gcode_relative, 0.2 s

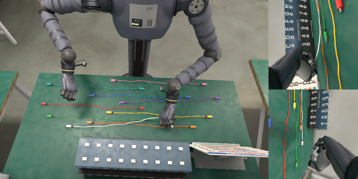R 391 -396 934, 43 -54 -72, 78 63 0, 9, tips 17 29 106, 18 64 107, 6 43 74, -10 40 66, -21 39 60. L 503 172 849, 52 45 -73, -65 76 1, 1, tips 18 -35 106, 22 -57 108, 6 -45 63, -10 -43 56, -22 -42 51. Base. Camera 791 -37 1760, -49 1 -87, -2 100 2

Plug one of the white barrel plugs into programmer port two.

T2 G91 G1 X0.5 Y-5.0 Z7.4 A0.2 B-0.1 C-8.2 S0.0
T2 M100 (thumb) -0.2 -0.9 0.4
T2 M100 (index) -0.9 0.4 0.1
